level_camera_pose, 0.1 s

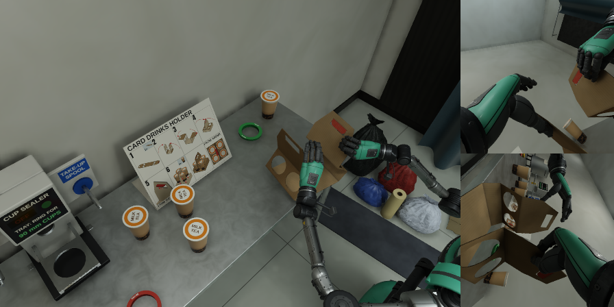R 457 1032 925, -60 30 74, -80 -28 -53, 0, tips 16 39 123, 21 51 126, 6 49 125, -12 47 121, -27 49 109. L 302 979 818, -2 29 96, -31 91 -28, 96, tips 15 13 123, 21 -106 124, 4 -106 125, -13 -107 122, -28 -104 102. Base. Camera 1233, 1 76 65, 100 -1 0
R614758481440530574420472447000t500500500i500500500m500500500r500500500l500500500 L576745455498529596469591472096t500500500i500500500m500500500r500500500l500500500 B500500500

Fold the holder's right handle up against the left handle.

R614758481439530573421472445000t502535480i497477488m499489494r500498499 L573744457508526596474594477096l500501500
